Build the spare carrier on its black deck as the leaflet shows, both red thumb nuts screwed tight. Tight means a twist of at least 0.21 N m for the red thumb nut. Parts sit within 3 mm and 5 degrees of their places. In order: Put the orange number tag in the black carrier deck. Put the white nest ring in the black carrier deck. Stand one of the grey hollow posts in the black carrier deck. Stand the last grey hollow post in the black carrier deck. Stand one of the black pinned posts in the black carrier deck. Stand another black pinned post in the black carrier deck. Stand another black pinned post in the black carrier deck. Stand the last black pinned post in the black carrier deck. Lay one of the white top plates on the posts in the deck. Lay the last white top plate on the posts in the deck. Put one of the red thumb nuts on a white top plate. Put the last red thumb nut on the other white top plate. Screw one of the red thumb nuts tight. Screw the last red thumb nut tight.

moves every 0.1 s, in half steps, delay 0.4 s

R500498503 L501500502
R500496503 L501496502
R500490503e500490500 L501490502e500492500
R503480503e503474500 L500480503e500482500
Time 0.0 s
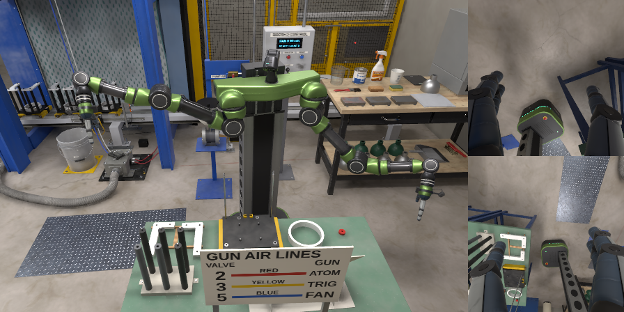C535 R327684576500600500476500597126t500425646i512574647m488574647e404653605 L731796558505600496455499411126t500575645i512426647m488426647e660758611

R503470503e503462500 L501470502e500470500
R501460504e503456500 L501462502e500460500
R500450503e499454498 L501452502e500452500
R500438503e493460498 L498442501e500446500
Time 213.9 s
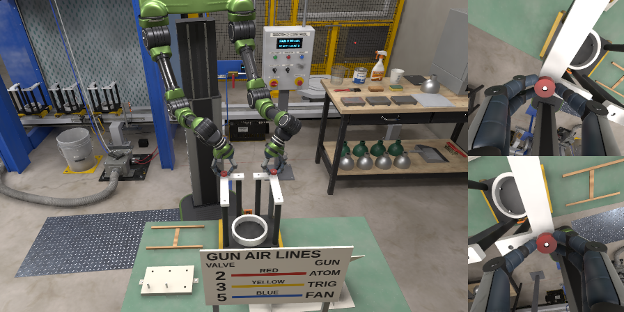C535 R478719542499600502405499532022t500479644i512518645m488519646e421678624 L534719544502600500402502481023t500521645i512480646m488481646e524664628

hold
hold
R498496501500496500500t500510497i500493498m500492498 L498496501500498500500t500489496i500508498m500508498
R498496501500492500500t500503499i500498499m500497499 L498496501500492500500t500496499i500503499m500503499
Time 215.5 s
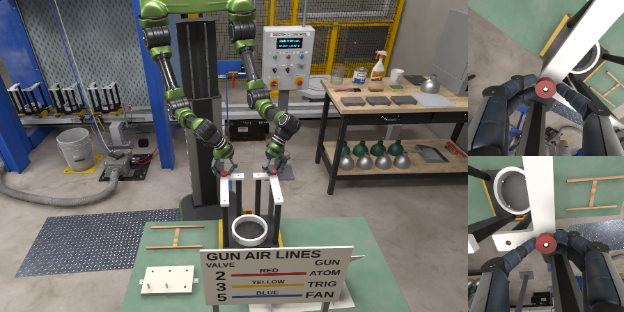C535 R478719542499600499403499476028t500476644i512522646m488522646e423670614 L535719544501600501428501431030t500524645i512477646m488477646e520674639

R498496504
L498498504499494498500t500501500
hold
hold
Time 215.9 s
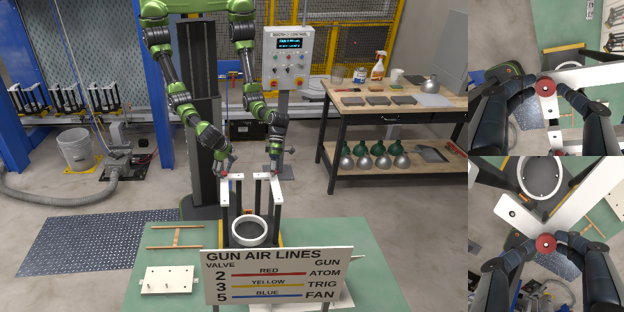C535 R478719543500600500442500419028t500476644i512522646m488522646e428659606 L535719544500600501488501401032t500525645i512476646m488476646e515679644

hold
R497498503500504500500t500501502i500497501m500496501 L498498501500502500500t500496500i500505500m500505500
R497498503498506501500 L498498501500506500500
R498498504500512500500t500498501i500496500m500501500 L498498501500512500500t500496500
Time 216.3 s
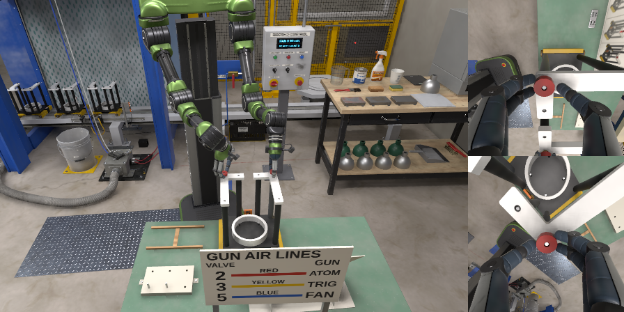C535 R478719543501600500446501416028t500477644i512522646m488522646e429658605 L535719544500600500493500400033t500526645i512476646m488476646e515679644

R498500504500522500500t500503499i500498499m500497498 L497498503500524500500t500496500i500499500m500499500
R500500503500560500500t500509496i500493497m500492496 L497500503500560500500t500497499i500503499m500503499
R498500501500600500500t500514495i500489496m500487496 L498500504500598500500t500492497i500509497m500508497
R498500501500630500500m500489497 L498500504500628500500t500487495i500514496m500513496
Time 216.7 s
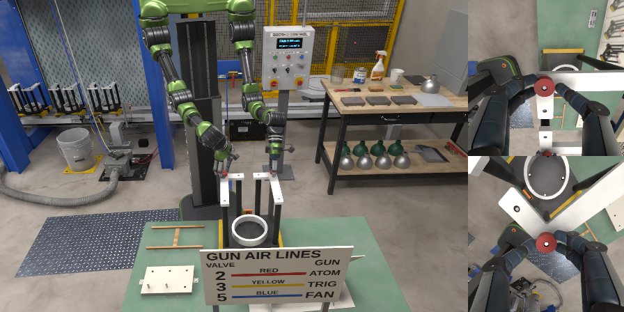C535 R478719543500600500444500417027t500476645i512520647m488521647e428659605 L535719544500600500491500400027t500522645i512478647m488479647e515679644

R498498501500644500500t500511497i500492498 L498498504498642501500t500486495
R498498501500648500500t500513496i500491497m500489497 L497498503500648503500
R498498501499650498500 L497498503500648503500
R498498501499650498500 L498498501500648503500
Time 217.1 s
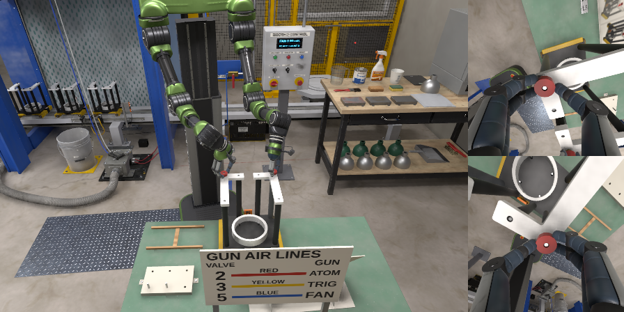C535 R478719542499600500413499451023t500478644i512518645m488519646e424667612 L534719544501600501448501414023t500521645i512480646m488481646e518676641

R498498501497642497500 L497496503500640503500
R500498500497602497500 L497496503500602503500
R500498500496556498500 L497496503501558502500
R500498500497522500500
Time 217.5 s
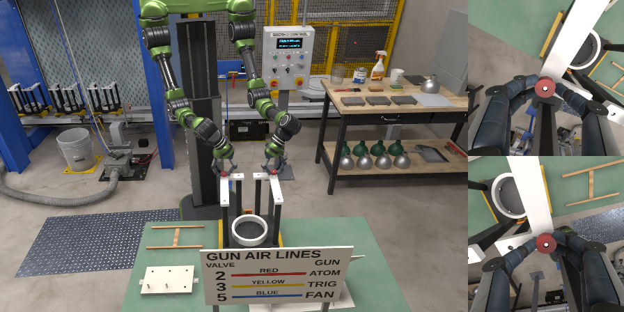C535 R478719542499600501405499533023t500478644i512518646m488518646e421677623 L534720544501600500402501481023t500521645i512481646m488481646e524665630

hold
hold
hold
R498498501498496501500t500506498i500495499m500494498 L497496503500496500500t500493498i500506499m500505499
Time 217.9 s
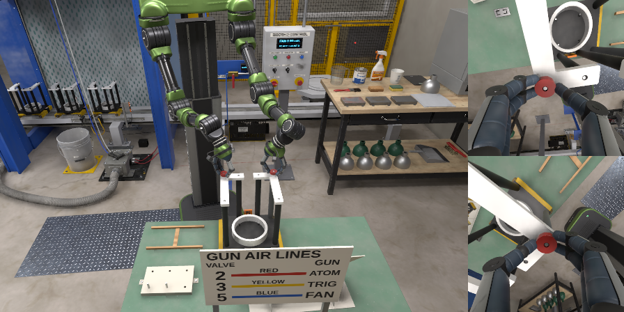C535 R478719542501600500429500570022t500479644i512519646m488519646e421680627 L534719544500600500403500525023t500521645i512481646m488481646e525657623

R498498501500492500500t500499500i500499500m500499500 L497498503500492500500t500501500i500501500m500501500
R498498501500484500500t500498500i500501500m500501500 L498498501500484500500t500502500i500499500m500499500
R498498501500470500500t500498500i500502500m500502500 L498498501500470500500t500503500i500497500m500498500
R500498503500434500500 L498498501500434500500m500498500
R498500504500398500500t500499500 L498498501502398499500
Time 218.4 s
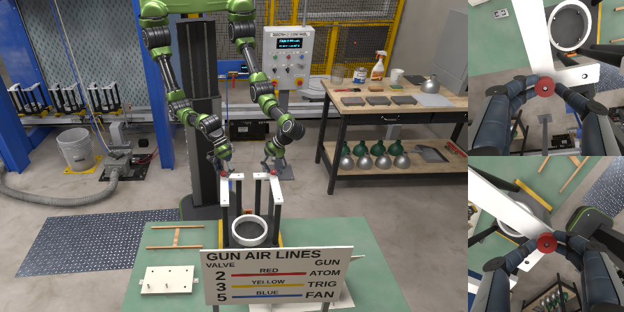C535 R478719542500600500429500570023t500479644i512519646m488520646e421680628 L534719544500600500403500525024t500521645i512480647m488480646e525657623

R498498504500370500500 L497498503500372500500
R498498504499358498500i500501500m500502500 L497498503500360500500t500499500
R500496503500354497500i500502500m500503500 L495498504498358501500i500499500m500499500
R500496503500354497500t500501500 L497496503497356500500t500501500m500498500
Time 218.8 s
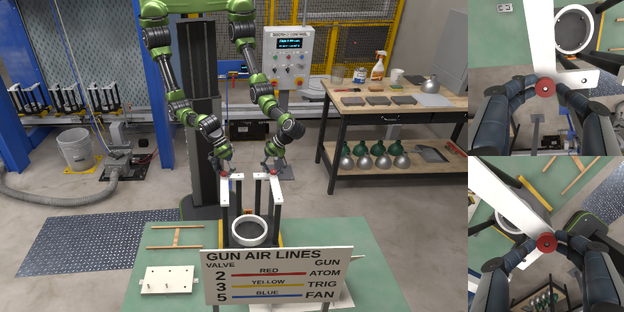C535 R478719542500600500415500552028t500476644i512522646m488522647e421678625 L534719544500600500400500502029t500524645i512478647m488478646e525662627

R500496503503354497500 L497496503497356500500t500501500i500499500
R498496504503360497500t500500501 L497496500497364500500
R500494506503398497500 L497498500497402500500i500499500
L497498500496446498500t500501501
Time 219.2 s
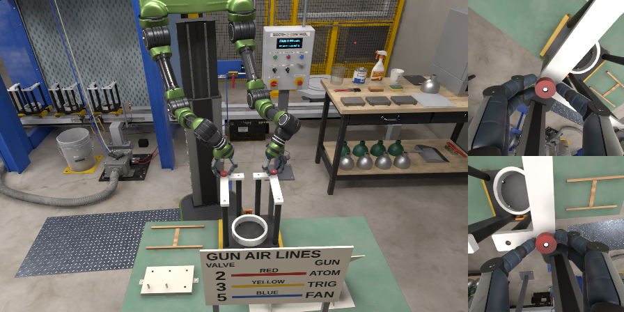C535 R478720542499600499403499476030t500476644i512523646m488524647e423670614 L535719544500600502428501431030t500524645i512477647m488477647e520674639

hold
Ri500501500 L497498503499494498500
Rt500499500
hold
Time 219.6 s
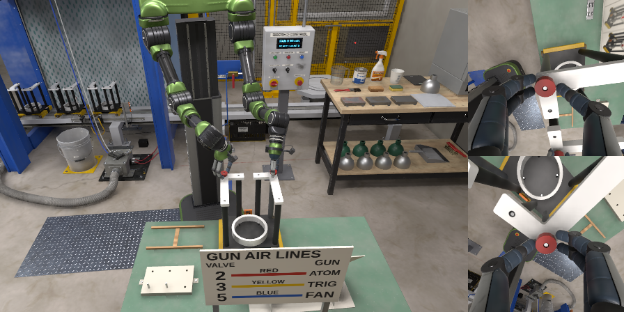C535 R478719543500600500442500418031t500475645i512523646m488525647e428659606 L535719543499600501488501401032t500525645i512476647m488476647e515679644

hold
R498500501500502500500t500505500i500496500m500495500 L500498503500502500500t500494500i500506500m500505500
R498500501500506500500t500505500 L500498503500506500500
R497498503500512500500i500496500m500495500 L500498503500512500500t500495500m500505500
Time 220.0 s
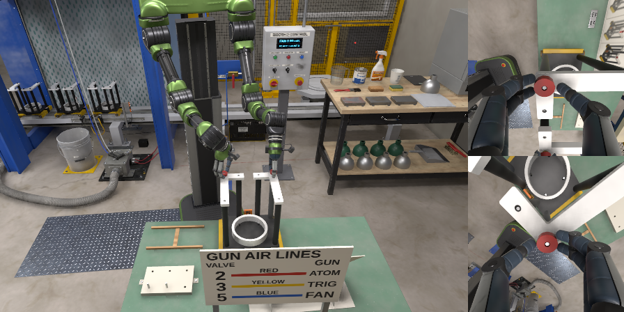C535 R478719543500600500446500416032t500475645i512524646m488525647e429658605 L534719543500600500493500400033t500526646i512476647m488476647e515679644

R497498503500524500500t500501500i500501500m500499500 L497498503500524500500t500498499i500502499m500501499
R497498503500560500500t500506498i500496499m500495498 L497498503500560500500t500494497i500505498m500504498
R497500500498600501500t500512496i500492498m500491497 L497498503500598500500t500489496i500508497m500507498
R497500500498630501500 L497498503500628500500t500488495i500510496m500509497
R498498501499644498500t500513495m500492497 L497496503500642500500t500486495i500511496m500510497
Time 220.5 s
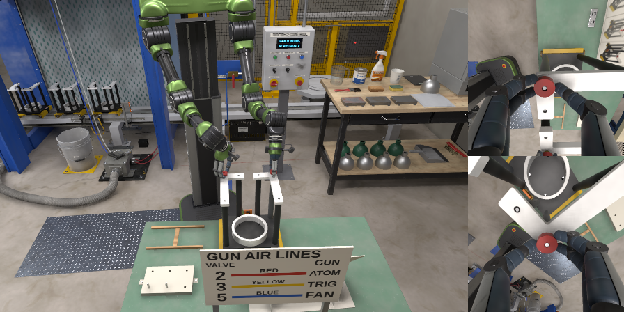C535 R478719543500600500443500418026t500478646i512521646m488521647e428659606 L535719544500600500489500401025t500521646i512479647m488479647e515679644

R498498501499650498500t500514495i500493498m500491497 L497496503498648501500
R498498501499650498500t500516494i500491497m500489497 L498496504500648503500t500486495
R496498501499650498500 L500496503500648503500
R497498500497642497500 L498496504500642503500
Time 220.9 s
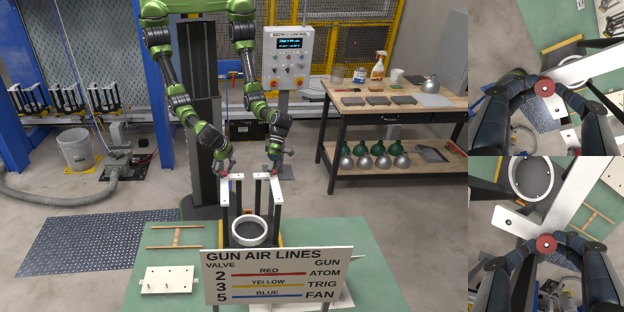C535 R478719542499600500408499460024t500478645i512519646m488520646e423670614 L534720544501600501440501420023t500520645i512481646m488480646e520674639

R498498501496602498500t500515494 L498494504501602504500
R498496501496558498500 L497494503501558502500
hold
hold
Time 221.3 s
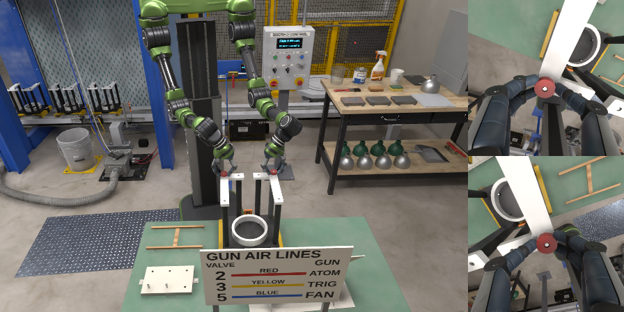C535 R478720542499600502409498542023t500479645i512519646m488520646e421678625 L534720544501600500400501491022t500520645i512481646m488481646e524662627

Rt500510497i500495498m500493497
L498496501500500500500
Ri500494498m500492497
Rt500509497
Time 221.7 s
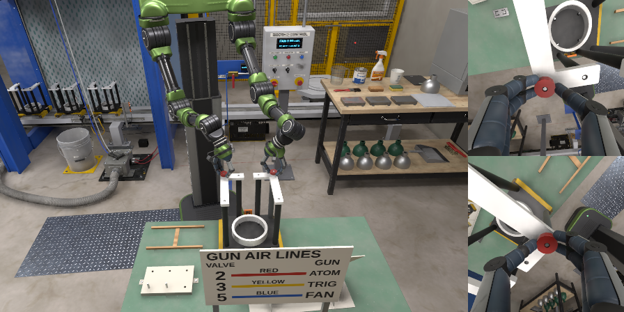C535 R478720542500600500429500571023t500480645i512519646m488520647e421680628 L534720544500600500403500526022t500520645i512481646m488481646e525656622

hold
hold
hold
hold
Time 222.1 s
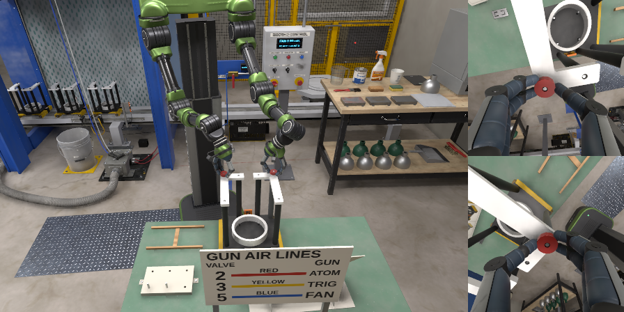C535 R478719542500600500429500571024t500479645i512520646m488521646e421680628 L534720544500600500403499526022t500520645i512481646m488481646e525656622

hold
R498496501500498500500t500505499i500497499m500496499 L498496501500496500500t500493498i500505499m500505499
R498496501500492500500t500499500i500499500m500499500 L498496501499492498500t500499500i500501500m500501500
R498496501500484500500t500499500i500502500m500502500 L498496501499484498500t500502500i500499500m500499500
R497496503500470500500t500497500i500503500m500503500 L498496501499470498500t500502500i500497500m500497500
R497498503500434500500 L498496501502434499500t500502500
R498498504500398500500t500499500 L498498501502398499500
R498498504500372500500t500499500 L497498503500372500500
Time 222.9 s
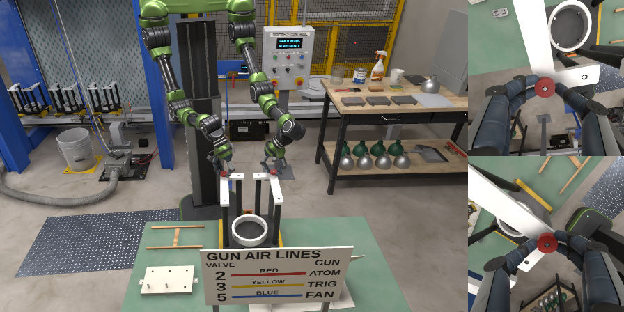C535 R478719542500600500427500568027t500478645i512521646m488522647e421680627 L534720544500600500403500523025t500522645i512480646m488479646e525657623

R500498503500360497500t500499500i500501500 L497498503498360501500
R500496503500354497500t500499500 L497498503498356501500
R500496503502352496500 L497498503497356500500
R500496503502352496500 L497498503497356500500t500501500i500499500m500499500
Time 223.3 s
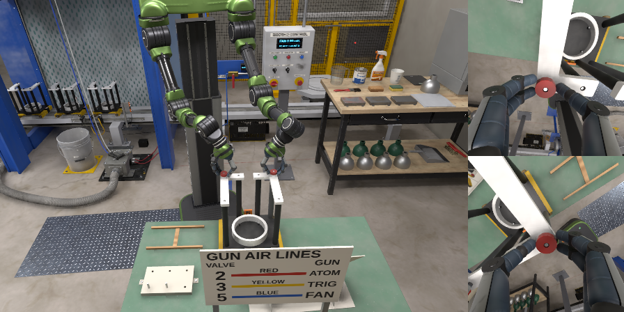C535 R478719542499600500404499527031t500476645i512523646m488524647e421677623 L535719544501600501403501475029t500524645i512477646m488477646e524666630

R498496504503362497500 L497496503497364500500i500498500
R500496506503400497500 L497496500497402500500t500501500m500499500
L497496500496446498500t500501500m500499500
hold
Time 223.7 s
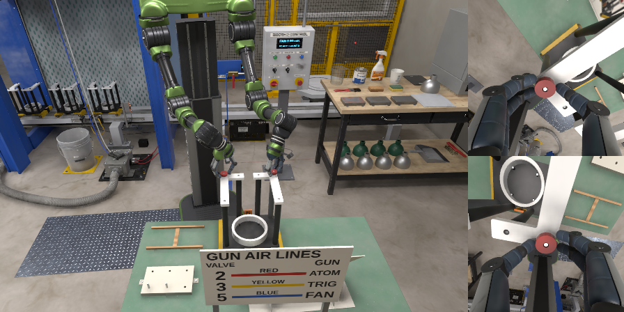C535 R478720542499600499415499447032t500475645i512524646m488524647e425667611 L535720544500600502452502412030t500524645i512477646m488477646e518676641

R498496504500494500500 L497498503499494498500t500501500
Rt500499500
hold
hold
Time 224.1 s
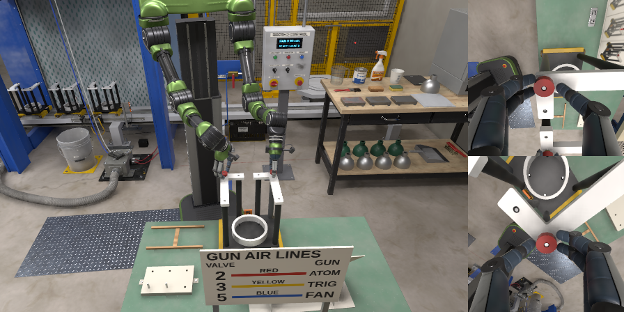C535 R478719542501600500446501416032t500475645i512524646m488524647e429658605 L535719543500600500493500400032t500525645i512476646m488476646e515679644

hold
hold
R497500503
hold
R497500503
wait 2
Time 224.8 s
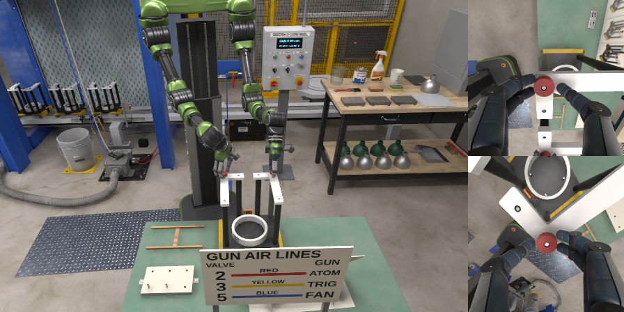C535 R478719543500600500446501416033t500474645i512524646m488524647e429658605 L535719543500600500493500400033t500526645i512476646m488476646e515679644

R497498503500504500500t500504500i500497500m500496500 L500498503500502500500t500496500i500504500m500504500
R498496504500506500500i500496500m500495500 L500498503500506500500t500495500
R498496504500512500500t500504500i500496500m500495500 L498498504500512500500t500495500i500505500m500505500
R498498504500522500500t500504500i500496500 L498498504500524500500t500499500i500501500m500501500
R498498501498560501500t500504499m500497499 L497500503500560500500t500496499i500503499m500503499
R498498501498600501500t500508497i500495498m500493497 L497500503500598500500t500490496i500508497m500507497
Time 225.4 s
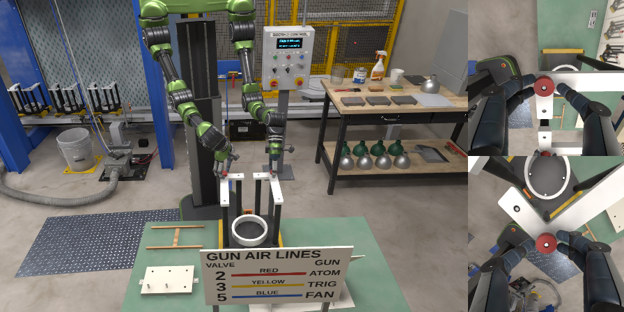C535 R478719542500600500445501416030t500476645i512523646m488523647e429658605 L535719543500600500493500400030t500524645i512477646m488477646e515679644

R498498501500630500500t500511496i500493498m500491497 L497500503500628500500t500484494i500511496m500511496
R498498501499644498500t500512495i500493497m500491497 L497498503500642500500
R498498501499648498500t500513495i500492497m500490497 L497496503500646503500i500511497m500510497
R498498501499650498500t500515495i500492497m500490497 L498496504500648503500
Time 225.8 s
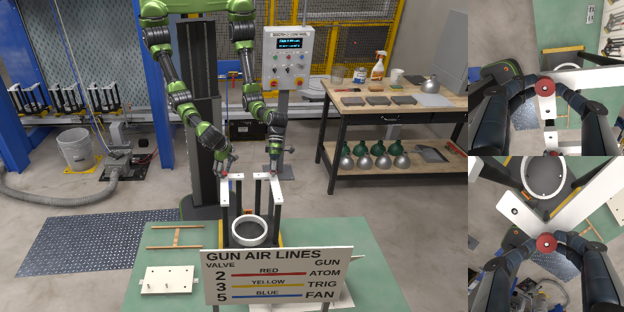C535 R478719542499600500430500429025t500478645i512520646m488520647e426664609 L535719544500600500473501404025t500521645i512479646m488479646e517678643

R497496500497650497500t500514495 L500496503500648503500
R497496500497642497500 L498496504500642503500i500510497
R500496500496602498500 L498496504501602504500
R500496500496558498500
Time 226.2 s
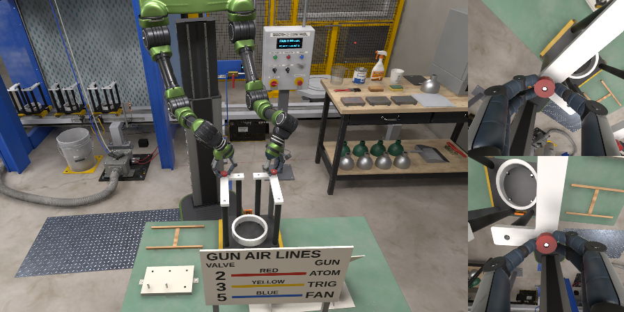C535 R478720542499600501400499501023t500479644i512518646m488519646e421675620 L534720544501600501413501451022t500520645i512481646m488480646e523669633

L497496503501522502500
hold
hold
hold
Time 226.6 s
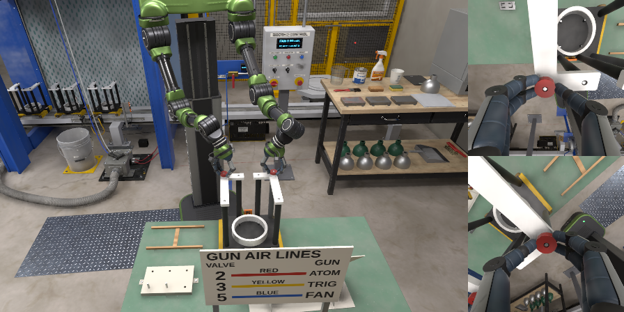C535 R478720542500600501425500566022t500479644i512519645m488519646e421680627 L534720544500600500402500520022t500520645i512481646m488481646e525657623

R498496501500496500500t500507498i500495499m500494498 L498496501502496499500t500493498i500505499m500505499
R498496501500492500500t500499500i500499500m500499500 L498496501500492497500t500501500i500501500m500501500
R498496501500484500500t500498500i500501500m500501500 L498496501499484498500t500502500i500499500m500499500
R498498501500470500500t500497500i500502500m500503500 L497498503499470498500t500502500i500497500m500497500
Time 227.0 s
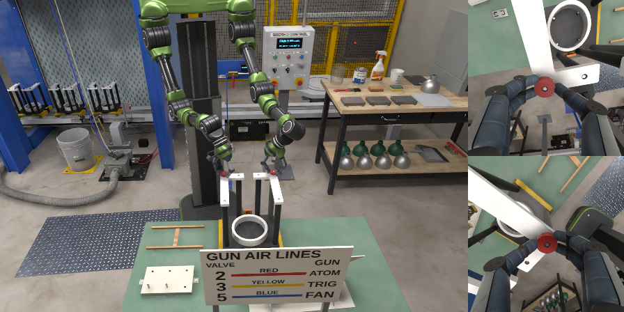C535 R478720542500600500429500571022t500480644i512519646m488520646e421680628 L534720544499600500403499526022t500520645i512481646m488480646e525656622

R497498503500434500500m500502500 L498498501500434500500
R497500503500398500500t500499500 L498500501502398499500t500501500
R498498504500372500500i500501500m500502500 L498498501500372500500
R500498503500360497500t500499500i500502500 L497498503500360500500
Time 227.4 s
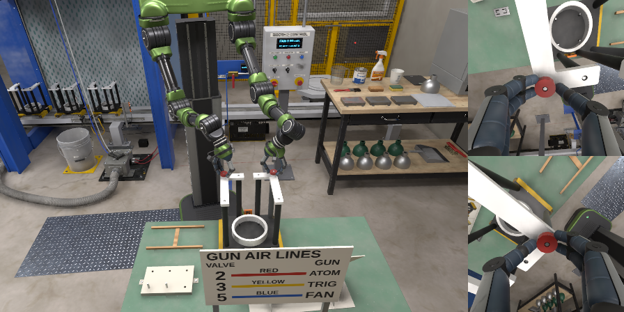C535 R478719542500600500424500565027t500477645i512522646m488522647e421679627 L534719544500600500402500518027t500523645i512479646m488478646e525658624

R500496503500354497500 L497496503498356501500
R500496503500352497500i500501500 L497496503497356500500
R498496504500352497500 L497498503497356500500t500501500i500499500
R498496504503362497500 L498498501497364500500i500498500m500499500
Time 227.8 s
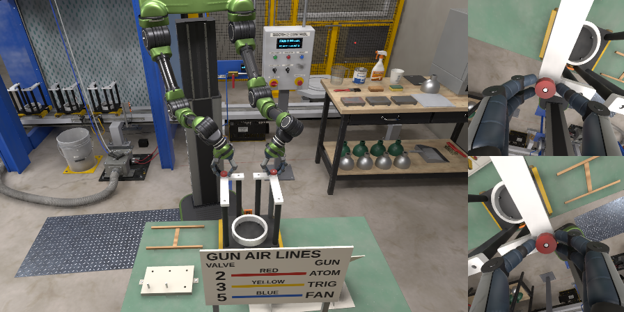C535 R478720542499600500400499507030t500476645i512523646m488524647e421675620 L535720544501600501410501456029t500524645i512478646m488477646e523669633

R500496506503400497500 L497496500496402501500t500501500
Rt500500501 L497496500496446498500t500501500
Ri500501500 Lm500499500
R498496504500494500500
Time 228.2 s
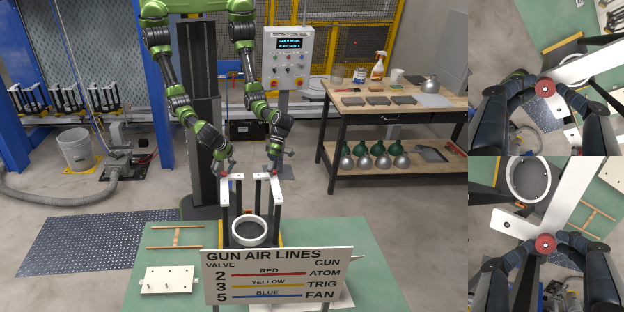C535 R478720542500600499428499431032t500475645i512524646m488524647e426663608 L535720544500600502470502405031t500524645i512477646m488477646e517678642

Rt500499500
L498498501500500500500
hold
R497498503500502500500t500505500i500496500m500495500 L500498503t500496500i500504500m500504500
